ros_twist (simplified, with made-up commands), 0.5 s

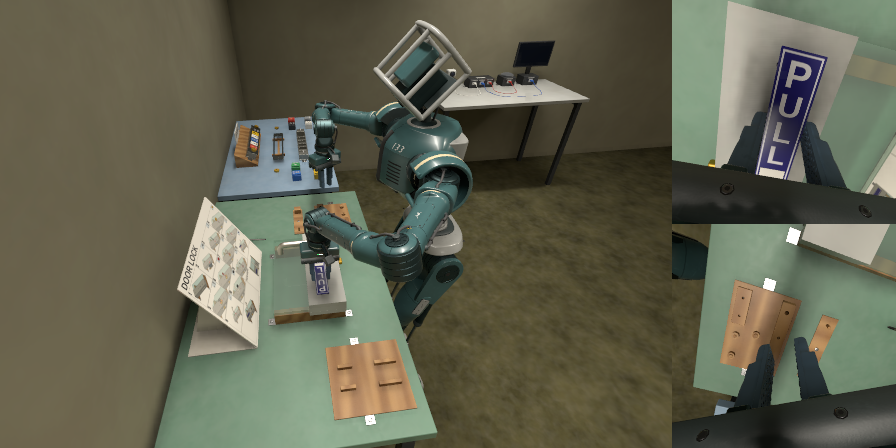R 324 -132 227, 1 0 -100, 86 51 1, 22. L 382 229 114, 0 -1 -100, 100 1 0, 35. Base. Camera 430 1019 887, -10 -80 -59, -99 13 -1

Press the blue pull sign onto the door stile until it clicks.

right_twist: {linear: {x: 0.000, y: 0.000, z: 0.000}, angular: {x: 0.00, y: 0.00, z: 0.00}}
right_gripper: {position: 0.022}
left_twist: {linear: {x: -0.023, y: 0.001, z: -0.004}, angular: {x: 0.00, y: 0.00, z: 0.00}}
left_gripper: {position: 0.000}
cmd_vel: {linear: {x: 0.000, y: 0.000}, angular: {z: 0.000}}
